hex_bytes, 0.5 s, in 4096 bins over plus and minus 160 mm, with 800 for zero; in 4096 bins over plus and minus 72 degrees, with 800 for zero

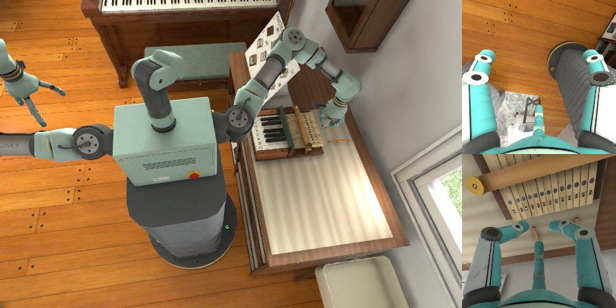R 482 950 678, 0 100 0, 58 0 81, 39, tips 0 -28 147, 24 14 146, -24 14 146. L -650 782 599, 0 100 0, 64 0 77, 142, tips 0 82 147, 71 -41 147, -71 -41 147. Base. Camera 1082, 4 88 47, 100 -5 0

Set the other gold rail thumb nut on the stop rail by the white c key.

771A719317F87FF3D3B90800800800800800800800800800800800800800800800000800800800800800800800800800800800800
